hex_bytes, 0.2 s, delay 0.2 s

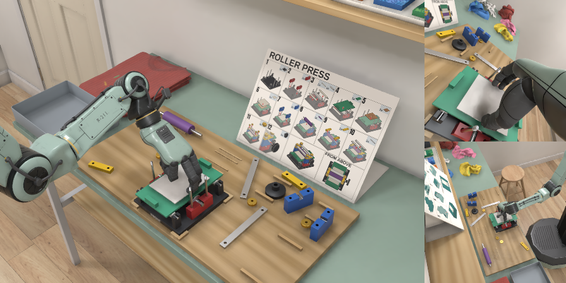R -121 858 930, 1 100 -1, 72 -2 -70, 76, tips 19 8 148, 31 101 150, 8 105 150, -13 50 69. Base. Camera 965, -3 62 78, 100 4 0

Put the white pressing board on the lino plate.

800800800800800800473800800800800800800800800800800802813800800800
